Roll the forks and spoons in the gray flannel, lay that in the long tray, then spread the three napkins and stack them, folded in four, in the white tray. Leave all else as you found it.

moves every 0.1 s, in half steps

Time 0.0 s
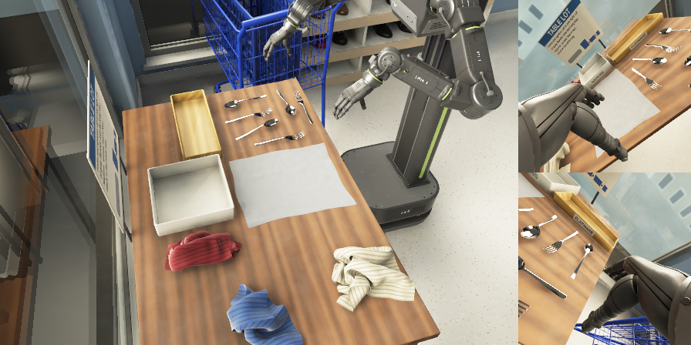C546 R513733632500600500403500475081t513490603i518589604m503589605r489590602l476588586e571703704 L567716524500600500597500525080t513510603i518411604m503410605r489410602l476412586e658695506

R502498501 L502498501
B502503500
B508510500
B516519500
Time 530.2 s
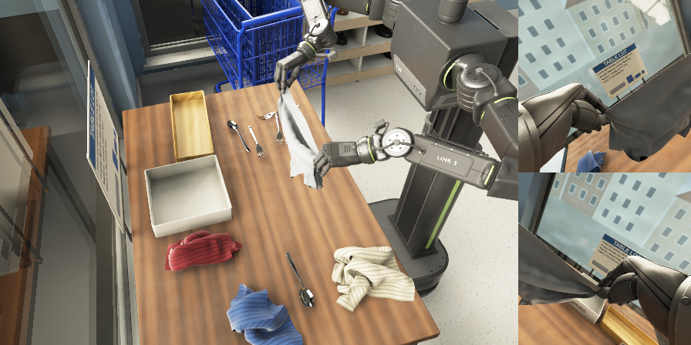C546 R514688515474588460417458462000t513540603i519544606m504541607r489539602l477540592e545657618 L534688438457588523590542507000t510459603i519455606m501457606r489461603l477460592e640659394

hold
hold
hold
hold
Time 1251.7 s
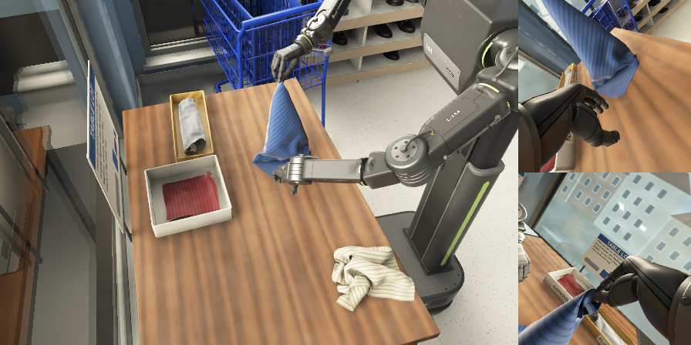C546 R512693536463586465426450455000t513530606i516542605m502540606r489539602l477540591e585645622 L518748472499600502533502406041t513487604i518434605m503433605r489433602l477431591e583669421

hold
hold
R505498497
R505498495
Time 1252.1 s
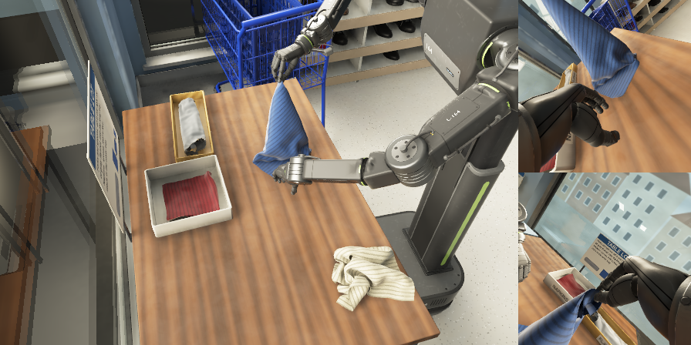C546 R512693536463586465426450455000t513530606i516542605m502540606r489539602l477540591e585645622 L518748472499600502533502406041t513487604i518434605m503433605r489433602l477431591e582669421

L502498499
R503498497
hold
hold
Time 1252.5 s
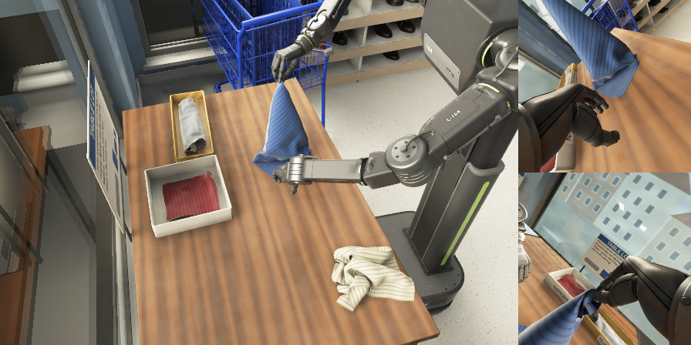C546 R512693536463586465426450455000t513530606i516542605m502540606r489539602l477540591e585645622 L518748472499600502533502406041t513487604i518434605m503433605r489433602l477431591e582669421

hold
hold
hold
hold
L502498499
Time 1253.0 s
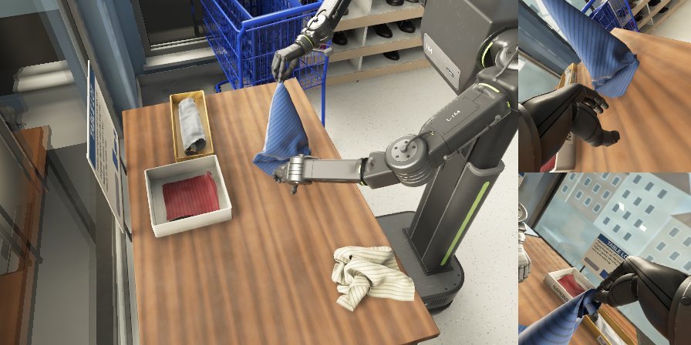C546 R512693536463586465426450455000t513530606i516542605m502540606r489539602l477540591e585645622 L518748472499600502533502406041t513487604i518434605m503433605r489433602l477431591e582669421

hold
R502496499e498504499 L502496499e501508496
Re498508501 Le501512490
Re499514504 Le498516483
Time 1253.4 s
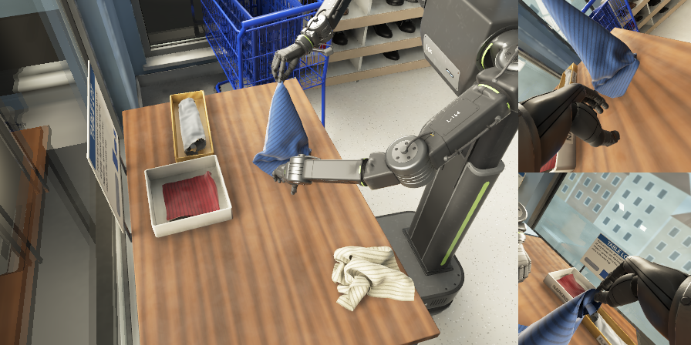C546 R512693536463586465426450455000t513530606i516542605m502540606r489539602l477540591e585645622 L517748472499600502533502406041t513487604i518434605m503433605r489433602l477431591e583670420

Re501520504 Le497516481
Re501526504 Le498518479
Re503528505 Le496520478
Re503530505 Le498522479
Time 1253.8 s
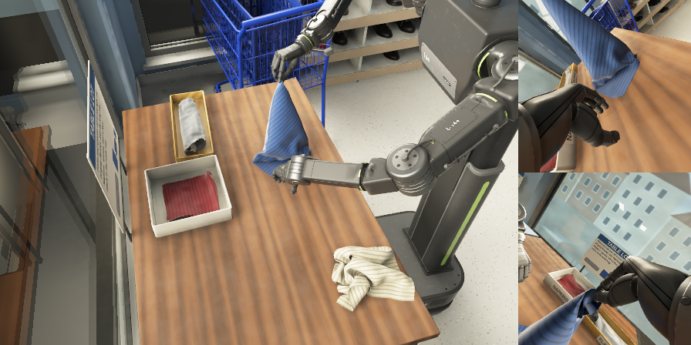C546 R512693536463586465426450455000t513530606i516542605m502540606r489539602l477540591e585649623 L517748472499600502534502406041t513487604i518434605m503433605r489433602l477431591e582673416

Re503532505 Le497522481
Re501530502 Le498520483
R504500499e501526502 L502500499e497518487
Re499522502 Le498516491
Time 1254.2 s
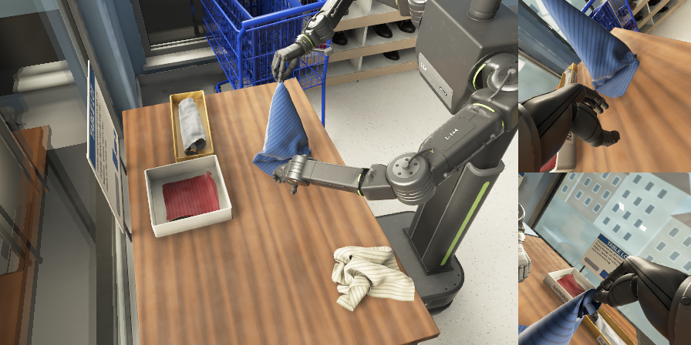C546 R512693536463586465426450455000t513530606i516542605m502540606r489539602l477540591e586654624 L518748472499600502533502406041t513487604i518434605m503433605r489433602l477431591e582676413

hold
hold
hold
hold
L503502505
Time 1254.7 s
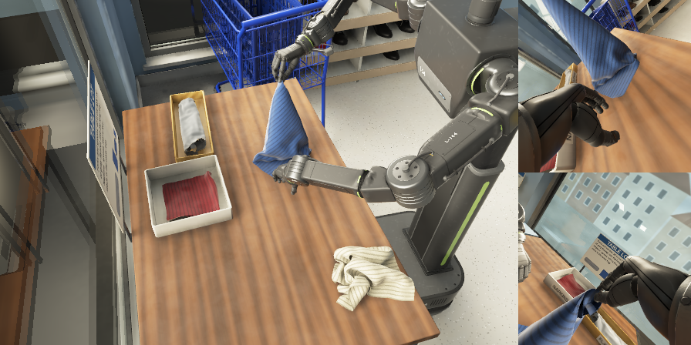C546 R512693536463586465426450455000t513530606i516542605m502540606r489539602l477540591e587655624 L517748472499600502533502406041t513487604i518434605m503433605r489433602l477431591e582677412

L501504511
L498510522500498500500
L495514534
L494520546502496501500
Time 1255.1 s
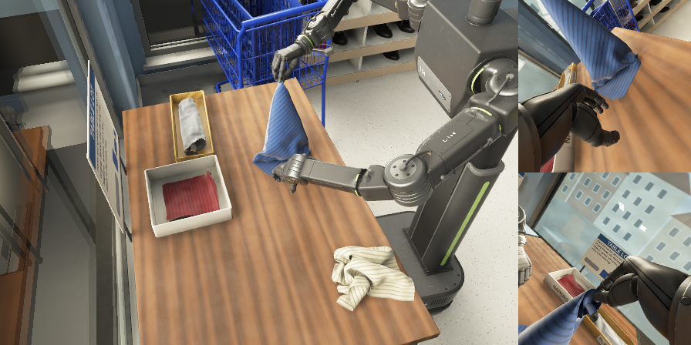C546 R512693536463586465426450455000t513530606i516542605m502540606r489539602l477540591e587655624 L517749475499600502534502406041t513487604i518434605m503433605r489433602l477431591e581678414

L494524552
L494526559500496500500
L493526558499496502500
L493526558499494502500
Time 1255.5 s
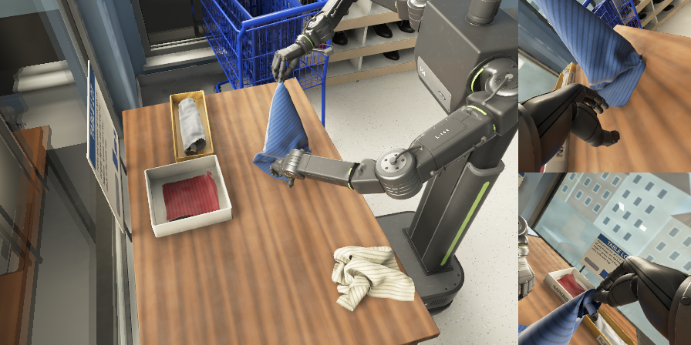C546 R512693536463586465426450455000t513530606i516542605m502540606r489539602l477540591e587655624 L515754484500600502536502407041t513487604i518434605m503433605r489433602l477431591e578681422

L493526558
R503498497 L493526558500494500500
L493524558
L491524556499494502500
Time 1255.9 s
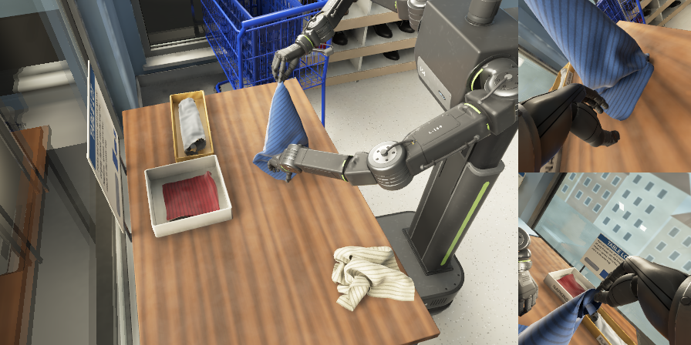C546 R512693536463586465426450455000t513530606i516542605m502540606r489539602l477540591e586655624 L514758493500600502539502408041t513487604i518434605m503433605r489433602l477431591e576684432

L494524552
L497524543501496502500
L497522532
L499520518
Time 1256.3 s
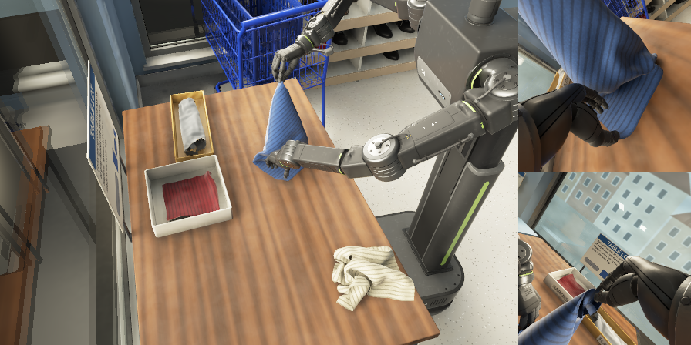C546 R512693536463586465426450455000t513530606i516542605m502540606r489539602l477540591e586655624 L512763502499600503541503409041t513487604i518434605m503433605r489433602l477431591e575687441

L502518509
L501518502
L502516501
L502516501
